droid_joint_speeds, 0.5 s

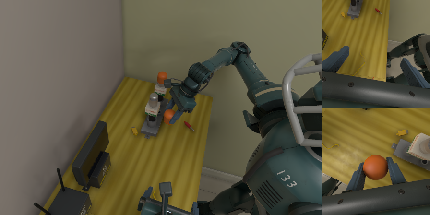R joints 89 84 -77 137 -94 77 31, 373 -277 1059, 38 16 -91, 39 -92 0, 44. L joints 61 42 -39 112 -67 87 -39, 376 78 1130, -20 -74 -65, -96 27 -2, 110. Torso joints 424. Base. Camera 446 324 1719, -4 -70 -71, -100 -3 8

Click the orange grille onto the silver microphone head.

[0.07, 0.02, 0.14, -0.40, -0.04, 0.25, 0.21, 0.64, 0.00, 0.00, 0.00, 0.00, 0.00, 0.00, 0.00, 0.00, 0.000, 0.000, 0.000, 0.000]
